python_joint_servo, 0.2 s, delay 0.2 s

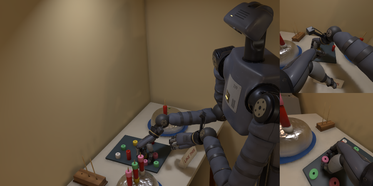R joints -7 12 -1 101 29 -54 10, 471 -193 831, 3 41 -91, 100 -7 0, 11, tips 15 28 124, 15 63 125, 7 44 69, -10 41 61, -22 40 55. L joints 22 11 -87 111 -11 -58 100, 271 -198 926, -15 -65 -75, -98 22 0, 96, tips 15 12 123, 21 -106 124, 4 -106 125, -13 -107 122, -28 -104 102. Torso joints 827. Camera 559 1065 1907, -6 -88 -48, -99 11 -7
right.servo_j([-0.122, 0.208, -0.021, 1.762, 0.514, -0.936, 0.179])
right.gripper.move(0.011)
right.move_thumb(0.015, 0.028, 0.124)
right.move_index(0.015, 0.063, 0.125)
right.move_middle(0.007, 0.044, 0.069)
right.move_ring(-0.010, 0.041, 0.061)
right.move_little(-0.022, 0.040, 0.055)
left.servo_j([0.392, 0.200, -1.513, 1.940, -0.192, -1.017, 1.747])
left.gripper.move(0.096)
left.move_thumb(0.015, 0.012, 0.123)
left.move_index(0.021, -0.106, 0.124)
left.move_middle(0.004, -0.106, 0.125)
left.move_ring(-0.013, -0.107, 0.122)
left.move_little(-0.028, -0.104, 0.102)
torso.move(0.827)

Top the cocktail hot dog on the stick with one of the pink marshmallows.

right.servo_j([-0.140, 0.263, 0.032, 1.956, 0.543, -1.104, 0.253])
right.gripper.move(0.000)
right.move_thumb(0.016, 0.032, 0.123)
right.move_index(0.016, 0.059, 0.125)
right.move_little(-0.021, 0.040, 0.055)
left.servo_j([0.392, 0.199, -1.514, 1.940, -0.192, -1.018, 1.746])
